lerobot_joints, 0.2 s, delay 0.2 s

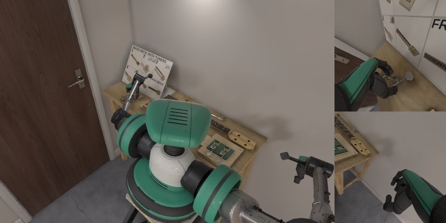R joints 39 130 -32 128 122 -38 -2, 391 -376 1068, 0 0 -100, 98 22 0, 18, tips 17 24 106, 17 70 108, 7 43 74, -10 41 66, -21 39 59. L joints 33 56 7 63 15 -83 53, 451 726 898, -2 0 -100, -15 -99 1, 39, tips 15 -20 125, 24 -74 125, 6 -74 125, -10 -40 66, -21 -39 60. Torso joints 248. Base. Camera -373 -349 1890, 56 51 -65, 67 -74 0
{"right_j1.pos": 39.0, "right_j2.pos": 130.4, "right_j3.pos": -32.1, "right_j4.pos": 127.8, "right_j5.pos": 122.0, "right_j6.pos": -38.3, "right_j7.pos": -1.7, "right_grip.pos": 18, "right_thumb_x.pos": 16.6, "right_thumb_y.pos": 24.0, "right_thumb_z.pos": 106.3, "right_index_x.pos": 17.0, "right_index_y.pos": 69.8, "right_index_z.pos": 107.7, "right_middle_x.pos": 6.5, "right_middle_y.pos": 43.4, "right_middle_z.pos": 73.7, "right_ring_x.pos": -10.1, "right_ring_y.pos": 40.6, "right_ring_z.pos": 65.7, "right_little_x.pos": -21.1, "right_little_y.pos": 39.5, "right_little_z.pos": 59.2, "left_j1.pos": 33.3, "left_j2.pos": 55.6, "left_j3.pos": 6.7, "left_j4.pos": 63.3, "left_j5.pos": 14.8, "left_j6.pos": -82.6, "left_j7.pos": 52.7, "left_grip.pos": 41, "left_thumb_x.pos": 14.8, "left_thumb_y.pos": -19.9, "left_thumb_z.pos": 124.5, "left_index_x.pos": 23.5, "left_index_y.pos": -74.1, "left_index_z.pos": 125.1, "left_middle_x.pos": 6.3, "left_middle_y.pos": -74.2, "left_middle_z.pos": 125.5, "left_ring_x.pos": -9.9, "left_ring_y.pos": -39.9, "left_ring_z.pos": 65.9, "left_little_x.pos": -21.5, "left_little_y.pos": -38.8, "left_little_z.pos": 59.6, "t1.pos": 248.3, "forward.pos": 0.0, "left.pos": 0.0, "turn_left.pos": 0.0}

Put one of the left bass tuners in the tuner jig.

{"right_j1.pos": 39.0, "right_j2.pos": 130.4, "right_j3.pos": -32.0, "right_j4.pos": 127.8, "right_j5.pos": 122.0, "right_j6.pos": -38.2, "right_j7.pos": -1.7, "right_grip.pos": 19, "right_thumb_x.pos": 16.5, "right_thumb_y.pos": 24.1, "right_thumb_z.pos": 106.3, "right_index_x.pos": 17.6, "right_index_y.pos": 70.1, "right_index_z.pos": 107.7, "right_middle_x.pos": 6.5, "right_middle_y.pos": 43.3, "right_middle_z.pos": 73.4, "right_ring_x.pos": -10.2, "right_ring_y.pos": 40.6, "right_ring_z.pos": 65.8, "right_little_x.pos": -20.7, "right_little_y.pos": 39.5, "right_little_z.pos": 59.3, "left_j1.pos": 32.0, "left_j2.pos": 54.1, "left_j3.pos": 6.6, "left_j4.pos": 61.4, "left_j5.pos": 14.0, "left_j6.pos": -79.4, "left_j7.pos": 53.8, "left_grip.pos": 41, "left_thumb_x.pos": 14.6, "left_thumb_y.pos": -19.0, "left_thumb_z.pos": 124.8, "left_index_x.pos": 23.5, "left_index_y.pos": -74.1, "left_index_z.pos": 125.0, "left_middle_x.pos": 6.3, "left_middle_y.pos": -74.8, "left_middle_z.pos": 125.4, "left_ring_x.pos": -9.9, "left_ring_y.pos": -39.8, "left_ring_z.pos": 65.8, "left_little_x.pos": -21.3, "left_little_y.pos": -38.7, "left_little_z.pos": 59.6, "t1.pos": 248.3, "forward.pos": -0.1, "left.pos": 0.1, "turn_left.pos": 0.0}
